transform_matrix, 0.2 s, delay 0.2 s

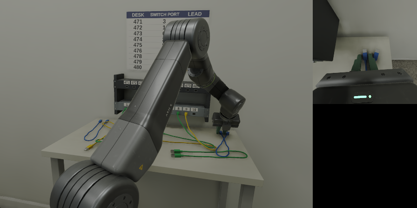R 780 -69 816, 55 25 -80, 41 -91 0, 20. Base. Camera -145 -244 1144, 84 50 -22, 51 -86 3
matrix: 0.726 0.411 0.552 0.780 0.327 -0.911 0.250 -0.069 0.606 -0.001 -0.796 0.816; gripper: 0.020
base: 0.000 0.000 0.000

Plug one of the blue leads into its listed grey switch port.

matrix: 0.726 0.411 0.551 0.780 0.327 -0.911 0.250 -0.068 0.605 -0.001 -0.796 0.820; gripper: 0.000
